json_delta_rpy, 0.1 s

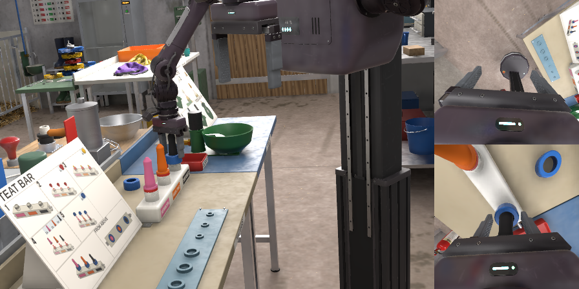R 101 -627 108, 0 1 -100, 22 -98 -1, 63. L 467 181 482, 0 0 -100, 0 -100 0, 110. Base. Camera 1075 862 639, -59 -76 -28, -77 63 -9

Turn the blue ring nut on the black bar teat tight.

{"right": {"position": {"x": 0.1, "y": -0.8, "z": -0.5}, "rotation": {"roll": -0.4, "pitch": 0.2, "yaw": 11.4}}}
